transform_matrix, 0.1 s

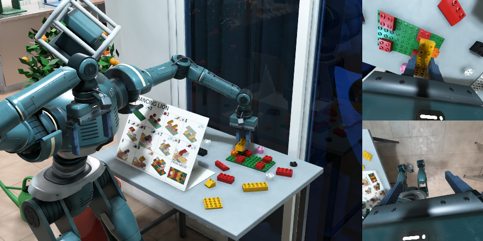R 279 -198 436, 0 0 -100, 1 -100 0, 110. L 315 646 76, 0 0 -100, -100 -8 0, 30. Base. Camera 1106 -983 988, -52 75 -41, 83 55 -3
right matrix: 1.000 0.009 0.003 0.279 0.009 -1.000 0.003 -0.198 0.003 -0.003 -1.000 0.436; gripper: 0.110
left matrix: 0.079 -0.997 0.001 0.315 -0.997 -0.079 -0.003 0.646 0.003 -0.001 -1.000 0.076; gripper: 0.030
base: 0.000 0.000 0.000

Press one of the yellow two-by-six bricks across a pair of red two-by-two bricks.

right matrix: 1.000 0.008 0.003 0.279 0.008 -1.000 0.003 -0.198 0.003 -0.003 -1.000 0.436
left matrix: 0.018 -1.000 0.009 0.364 -1.000 -0.018 0.001 0.637 -0.001 -0.009 -1.000 0.081; gripper: 0.000
